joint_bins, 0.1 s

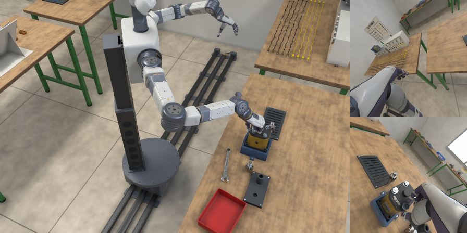R joints 85 85 -94 100 67 -48 35, 534 -498 182, -1 0 -100, 99 -17 0, 13, tips 15 27 125, 15 67 126, 7 43 73, -10 40 64, -21 39 58. L joints 69 45 -53 108 52 -92 49, 590 205 298, 0 0 -100, -100 0 0, 96, tips 15 12 123, 21 -106 124, 4 -106 125, -13 -107 122, -28 -104 102. Torso joints 817. Base. Camera 9 -1438 1372, 9 68 -73, 99 -17 -3

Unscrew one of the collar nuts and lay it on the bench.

129 121 127 131 112 103 173 33 128 128 128 128 128 128 127 128 129 128 128 128 128 128 128 128 128 128 128 128 128 128 255 128 128 128 128 128 128 128 128 128 128 128 128 128 128 128 128 128 128 128
